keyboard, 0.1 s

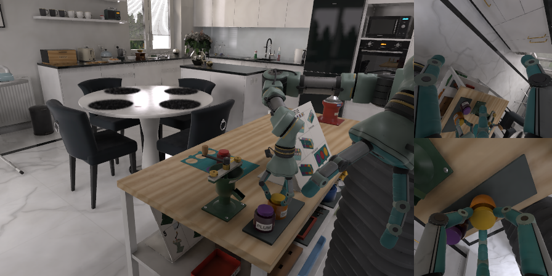R 243 487 763, 0 100 0, 98 0 -20, 43, tips 0 -29 146, 25 15 146, -26 15 146. L 205 235 359, -53 84 -12, -73 -52 -45, 142, tips 0 82 147, 71 -41 147, -71 -41 147. Base. Camera 566, 1 36 93, 100 -3 0

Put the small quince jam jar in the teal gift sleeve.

R> r8 x16
